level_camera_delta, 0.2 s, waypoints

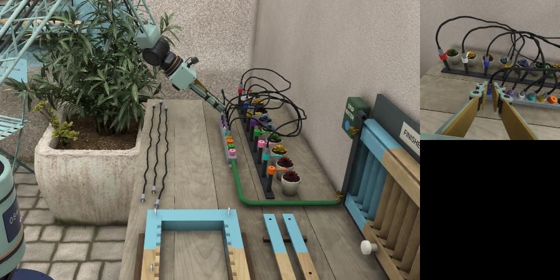R 70 662 1621, 76 65 6, 8 0 -100, 14. Base. Camera 756, 2 45 89, 100 -5 0

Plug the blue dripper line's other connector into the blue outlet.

R501501500500500500486 B500500500
